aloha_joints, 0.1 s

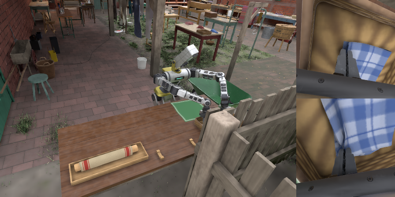R joints 97 0 -109 50 -88 74 -39, 611 -29 27, 28 -10 -96, 96 1 28, 3. L joints 102 29 -114 71 90 -68 -46, 609 218 28, 28 11 -95, 96 1 28, 2. Torso joints 270. Base. Camera 1461 -1046 1079, -74 38 -55, 43 90 5
[1.775, 0.507, -1.996, 1.233, 1.571, -1.182, -0.802, 0.02, 1.688, 0.004, -1.909, 0.876, -1.544, 1.283, -0.679, 0.02, 0.270, 0.000, 0.000, 0.000]

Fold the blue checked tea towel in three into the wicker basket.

[1.774, 0.504, -1.994, 1.225, 1.577, -1.189, -0.810, 0.00, 1.688, 0.003, -1.907, 0.872, -1.542, 1.285, -0.683, 0.00, 0.270, 0.000, 0.000, 0.000]
